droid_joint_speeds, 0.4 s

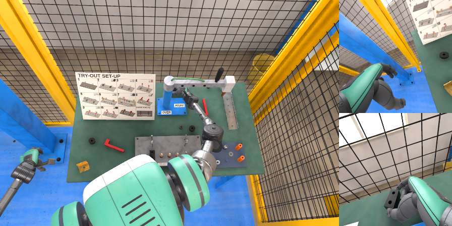R joints 44 51 -69 44 13 6 131, 623 -475 24, 59 51 -62, 66 -76 0, 32, tips 15 14 124, 15 79 125, 6 44 69, -10 40 61, -21 39 55. L joints 17 93 -34 127 51 -47 53, 413 328 172, 1 -1 -100, -100 0 -1, 68, tips 15 -6 124, 24 -88 125, 6 -89 125, -10 -40 66, -22 -39 60. Torso joints 381. Base. Camera -73 -10 1336, 37 -25 -89, -42 -90 8

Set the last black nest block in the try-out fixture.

[-0.15, 0.08, 0.24, 0.17, -0.01, -0.06, -0.12, 0.82, -0.003, -0.007, 0.005, -0.001, 0.007, 0.005, 0.000, 0.000, -0.007, 0.001, 0.001, -0.010, -0.002, -0.001, -0.005, 0.00, 0.01, 0.00, 0.01, 0.00, 0.01, 0.01, 0.29, 0.000, 0.000, 0.000, 0.000, 0.000, 0.000, 0.000, 0.000, 0.000, 0.000, 0.000, 0.000, 0.000, 0.000, 0.000, 0.000, 0.000, 0.000, 0.000]
